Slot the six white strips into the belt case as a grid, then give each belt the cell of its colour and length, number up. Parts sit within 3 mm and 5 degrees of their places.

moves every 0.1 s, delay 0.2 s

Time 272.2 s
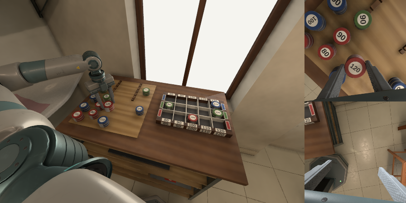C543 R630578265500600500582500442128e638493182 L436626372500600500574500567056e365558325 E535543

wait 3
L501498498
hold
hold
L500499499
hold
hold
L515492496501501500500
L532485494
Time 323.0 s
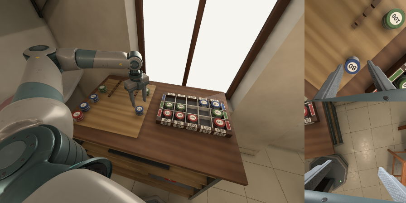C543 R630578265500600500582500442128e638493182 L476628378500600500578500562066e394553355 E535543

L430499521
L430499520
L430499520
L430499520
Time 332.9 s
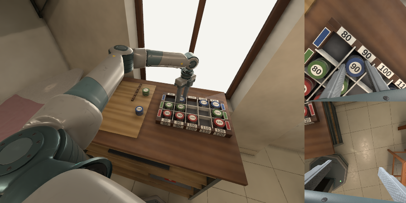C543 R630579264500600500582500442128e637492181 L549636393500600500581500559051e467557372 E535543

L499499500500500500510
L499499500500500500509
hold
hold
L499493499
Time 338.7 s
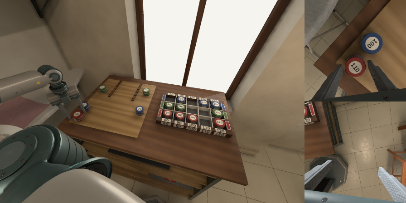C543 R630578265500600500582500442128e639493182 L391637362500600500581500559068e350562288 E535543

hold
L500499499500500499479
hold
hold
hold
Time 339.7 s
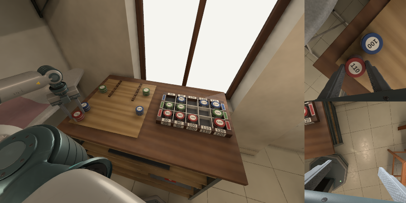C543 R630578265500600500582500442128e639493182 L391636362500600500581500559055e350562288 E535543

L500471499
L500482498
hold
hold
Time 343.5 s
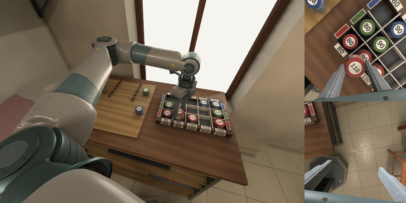C543 R630578264500600500582500442128e637492181 L544620352499600500571501570055e460548372 E535543

L573499495
L570500495501498499500
L556504496
L539510497501498499500
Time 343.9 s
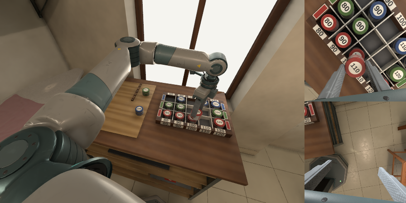C543 R630578264500600500582500442128e637492181 L565620350499600499570501571055e482549369 E535543

L521519499
L508527500
L502533501
L499535500
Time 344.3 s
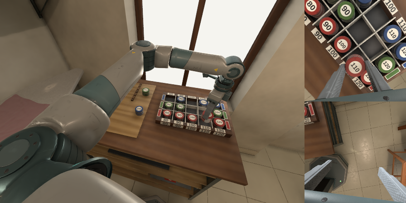C543 R630578264500600500582500442128e637492182 L575625350499600500569500573055e492552366 E535543

L499528500
L499519499
hold
hold
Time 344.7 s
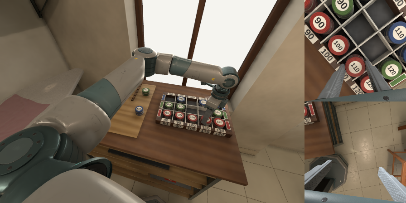C543 R630578264500600500582500442128e637493181 L575635350500600500569500573055e492558365 E535543

hold
hold
L498502499500500500510
L498502500500500500509
hold
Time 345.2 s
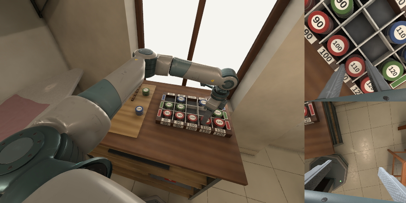C543 R630578264500600500582500442128e637493182 L576635350500600500569500573055e493558366 E535543

L499499500
L499497499
L499486499
L497476500
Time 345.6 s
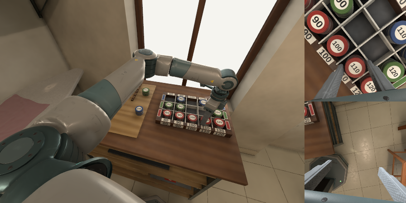C543 R630578264500600500582500442128e637492181 L575636350499600500569500573064e492558365 E535543

L485473506500501499500
L469478513500501500503e470484510
L451486521500502500500
L439493527500503500500
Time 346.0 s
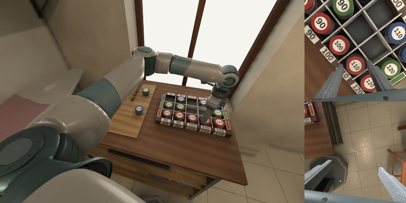C543 R630578264500600500582500442128e637493182 L573630350500600500569500572064e488554367 E535543

L432497530500503500500
L429499531500503500500
L429499531500503500500
L429499531500503501500
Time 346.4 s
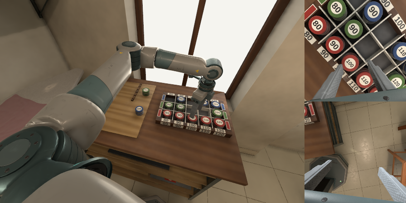C543 R630578264500600500582500442128e637493181 L555628359500600501571499570067e468553372 E535543

L429499531499503501500
L429500531499503501500e431498496
L429500531500504500500
L429499531500504500500
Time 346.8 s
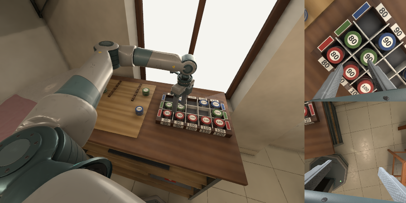C543 R630578264500600500582500442128e638493181 L533628369500600500574500568067e446553372 E535543

L429498531
L429499531500503501500
L429500531500503501500
L430500531500503501500e445500480
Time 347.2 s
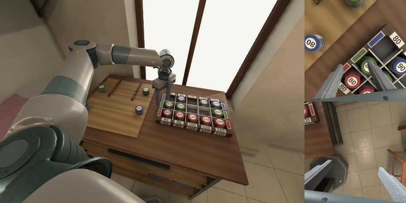C543 R630577264500600500582500442128e637492181 L511626379501600500576499565067e424552368 E535543

L430499531500503500500e447500478
L430499531500503500500e451500477
L429499531501503500500e456502477
L429499531501503501500e460501477
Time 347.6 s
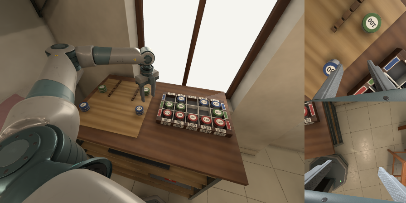C543 R630578264500600500582500442128e638492182 L489628390501600500578500562067e406553362 E535543

L429499531501503501500
L430499531500504501500
L430499530
L430499531500503500500
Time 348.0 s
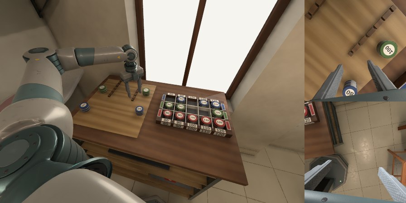C543 R630578265500600500582500442128e638493182 L467628400500600500580500559067e393554354 E535543

L429499531501503500500
L429498531501504500500
L430498530501504501500
L430499530501503501500
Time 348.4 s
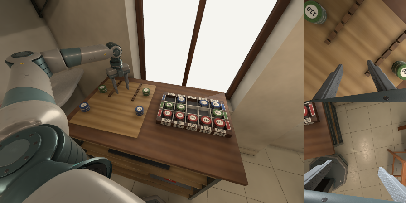C543 R630578265500600500582500442128e638493182 L442628412501600500583499556067e385555348 E535543

L430499531501503501500
L431499530501503501500
L439500526501503501500
Re500499502 L451501521e504498503
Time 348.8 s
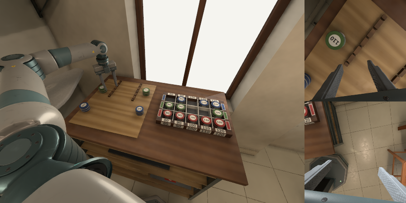C543 R630578265500600500582500442128e638493182 L423628420501600500585499553067e382556345 E535543

L469501513
L485499507501501501500
hold
hold
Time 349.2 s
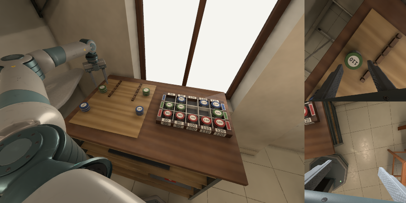C543 R630578265500600500582500442128e638493182 L408629427501600500586500551067e383555346 E535543

L500499499
hold
L501503498
L502510498
L502517498
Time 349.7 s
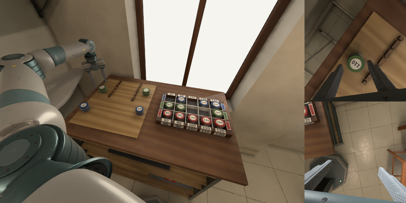C543 R630578265500600500582500442128e638492182 L407629428500600500586500551067e383555346 E535543

L502520498
L501518499
L500513499
L500507499
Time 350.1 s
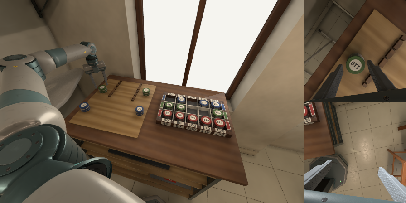C543 R630578265500600500582500442128e638492182 L408634427500600500586500551067e383556346 E535543

hold
hold
hold
L500499498500500500481
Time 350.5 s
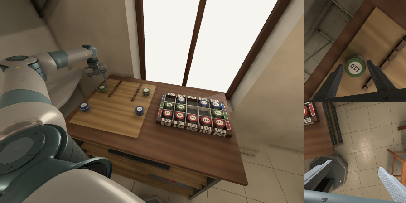C543 R630578265500600500582500442128e638493182 L408637427500600500586500551067e384557346 E535543

hold
hold
hold
L500494499
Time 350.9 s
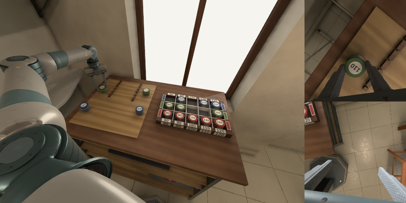C543 R630578265500600500582500442128e638493182 L408637427500600500586500551055e384557346 E535543

L500486499
L500475499500500500490
L500466499
L501466499
L501475499
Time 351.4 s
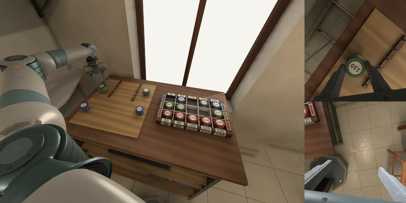C543 R630578265500600500582500442128e638492182 L407632427500600500586500551055e383556346 E535543

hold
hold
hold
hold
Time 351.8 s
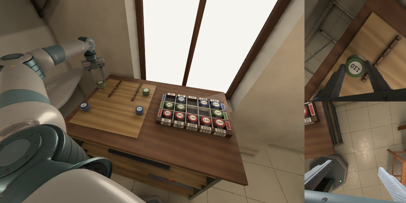C543 R630578265500600500582500442128e638493182 L408626427500600500586500551055e383555346 E535543

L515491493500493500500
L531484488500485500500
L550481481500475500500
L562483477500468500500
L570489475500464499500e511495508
